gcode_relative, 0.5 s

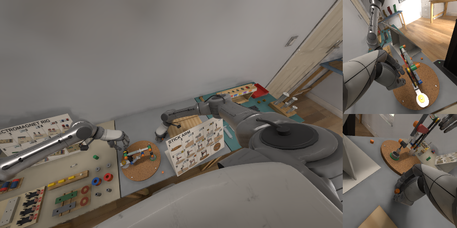R 522 -132 19, 0 0 -100, -26 97 0, 19, tips 16 33 135, 26 68 136, 7 69 135, -11 44 72. L 469 126 214, -21 1 -98, 6 100 0, 11, tips 16 -37 134, 25 -64 135, 7 -64 135, -11 -65 131. Base. Head -24 52. Camera 126 -30 857, 56 -25 -79, -41 -91 0

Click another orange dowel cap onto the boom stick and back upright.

T1 G91 G1 X-0.2 Y0.4 Z-4.0 A0.0 B0.0 C0.0 S9.9
T1 M100 (thumb) 1.1 5.3 0.6
T1 M100 (index) 0.2 -5.9 0.7
T1 M100 (middle) 0.0 -5.5 0.0
T2 G91 G1 X0.0 Y0.0 Z0.0 A0.0 B0.0 C0.0 S11.1
